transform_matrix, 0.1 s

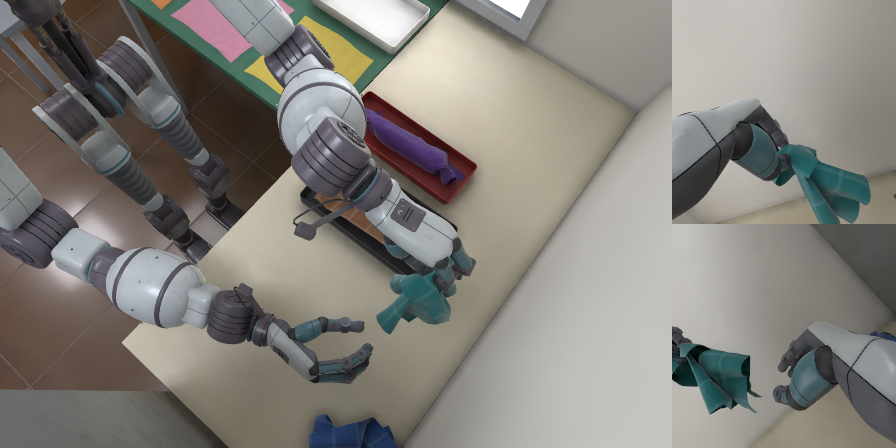R 759 -65 162, 58 81 -9, 80 -56 22, 26, tips 21 35 153, 30 81 155, 6 81 155. L 795 69 345, 44 6 -90, -89 -13 -44, 1, tips 22 -49 151, 29 -69 154, 6 -70 153. Base. Camera 784 -165 1047, -21 27 -94, 78 63 0
right matrix: -0.126 0.802 0.585 0.759 0.204 -0.556 0.806 -0.065 0.971 0.221 -0.094 0.162; gripper: 0.026; thumb: 0.021 0.035 0.153; index: 0.030 0.081 0.155; middle: 0.006 0.081 0.155
left matrix: 0.145 -0.886 0.441 0.795 -0.989 -0.135 0.056 0.069 0.010 -0.444 -0.896 0.345; gripper: 0.001; thumb: 0.022 -0.049 0.151; index: 0.029 -0.069 0.154; middle: 0.006 -0.070 0.153
base: 0.000 0.000 0.000

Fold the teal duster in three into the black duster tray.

right matrix: -0.109 0.820 0.562 0.763 0.072 -0.558 0.827 -0.058 0.991 0.131 0.002 0.158; thumb: 0.022 0.035 0.153; middle: 0.005 0.081 0.155
left matrix: 0.171 -0.882 0.439 0.793 -0.985 -0.158 0.067 0.068 0.010 -0.444 -0.896 0.345; gripper: 0.000; thumb: 0.023 -0.060 0.147; index: 0.029 -0.060 0.150; middle: 0.006 -0.068 0.152
